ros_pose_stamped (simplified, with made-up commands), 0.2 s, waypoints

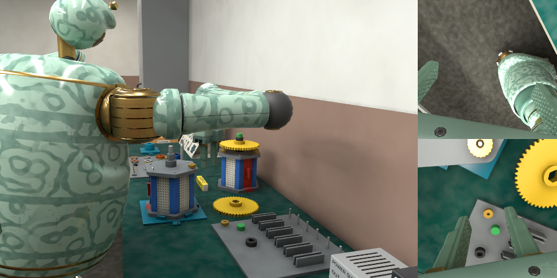R 459 -172 198, 0 0 -100, 100 -4 0, 41. L 382 399 323, 0 1 -100, 0 -100 -1, 110. Base. Camera -399 -734 487, 82 54 -20, 55 -83 1
right_pose: {position: {x: 0.4593, y: -0.1719, z: 0.1980}, orientation: {x: 0.721, y: 0.693, z: -0.002, w: 0.001}}
right_gripper: {position: 0.0405}
left_pose: {position: {x: 0.3818, y: 0.3988, z: 0.3226}, orientation: {x: -1.000, y: 0.000, z: 0.002, w: 0.004}}
left_gripper: {position: 0.1100}
base: {forward: 0.0000, left: 0.0000, turn_left: 0.000}

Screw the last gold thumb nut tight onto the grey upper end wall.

right_pose: {position: {x: 0.4505, y: -0.2141, z: 0.1564}, orientation: {x: 0.548, y: 0.836, z: -0.002, w: 0.001}}
left_pose: {position: {x: 0.3818, y: 0.3990, z: 0.3224}, orientation: {x: -1.000, y: 0.000, z: 0.002, w: 0.004}}
base: {forward: 0.0001, left: -0.0002, turn_left: 0.000}
